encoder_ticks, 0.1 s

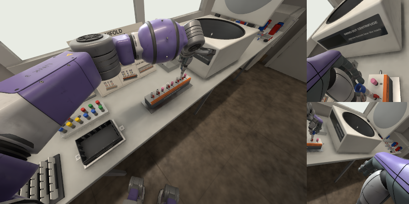R joints 49 77 33 131 89 -109 35, 358 -352 1114, 0 0 -100, 100 0 0, 96, tips 15 -12 123, 21 106 124, 4 106 125, -13 107 122. L joints 113 7 -85 67 48 -72 60, 662 -47 902, 1 4 -100, -100 8 -1, 15, tips 14 -31 125, 24 -62 125, 6 -61 126, -10 -43 56. Torso joints 375. Base. Head 12 54. Camera 174 15 1244, 57 12 -81, 21 -98 0
2608,2920,2419,3539,3065,810,2448,96,15,-12,123,21,106,124,4,106,125,-13,107,122,3329,2130,1082,2816,2594,1229,2727,15,14,-31,125,24,-62,125,6,-61,126,-10,-43,56,375,0,0,2048,2184,2666

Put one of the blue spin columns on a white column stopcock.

2608,2920,2419,3539,3065,810,2448,96,15,-12,123,21,106,124,4,106,125,-13,107,122,3329,2130,1081,2816,2594,1229,2728,20,14,-28,125,24,-65,125,6,-63,126,-10,-43,55,375,0,0,2048,2185,2665
